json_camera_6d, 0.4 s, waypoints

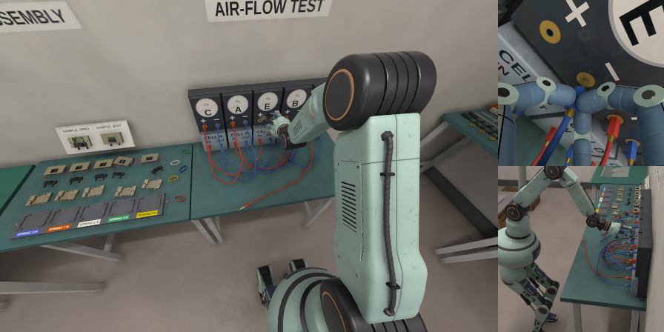R 119 -216 808, -16 -48 86, 85 -51 -13, 7, tips 0 -14 133, 4 3 128, -12 9 133. Base. Head -10 54. Camera 693, 0 -59 -81
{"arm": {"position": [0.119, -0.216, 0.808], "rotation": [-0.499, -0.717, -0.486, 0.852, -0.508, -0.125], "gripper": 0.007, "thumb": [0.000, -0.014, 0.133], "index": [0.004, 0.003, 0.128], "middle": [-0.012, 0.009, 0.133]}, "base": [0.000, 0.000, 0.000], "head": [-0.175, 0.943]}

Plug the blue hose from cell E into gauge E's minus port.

{"arm": {"position": [0.118, -0.225, 0.813], "rotation": [-0.499, -0.716, -0.489, 0.853, -0.507, -0.128], "gripper": 0.000, "thumb": [0.000, 0.001, 0.122], "index": [-0.005, -0.002, 0.121], "middle": [0.006, -0.005, 0.115]}, "base": [0.000, 0.000, 0.000], "head": [-0.177, 0.940]}
